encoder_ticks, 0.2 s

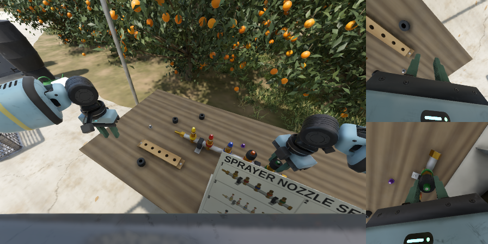R joints 100 78 -96 124 81 -80 -51, 363 -368 111, 0 0 -100, -99 -14 0, 34. L joints 107 57 -93 107 89 -88 49, 466 300 169, 0 0 -100, 1 100 0, 34. Torso joints 473. Base. Camera 148 0 574, 69 0 -72, 0 -100 0
3184,2933,958,3464,2968,1140,1471,34,3270,2695,994,3261,3062,1051,2607,34,473,0,0,2048

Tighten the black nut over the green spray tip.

3166,2936,978,3464,2969,1140,1768,23,3271,2695,994,3261,3062,1051,2607,34,473,0,0,2048
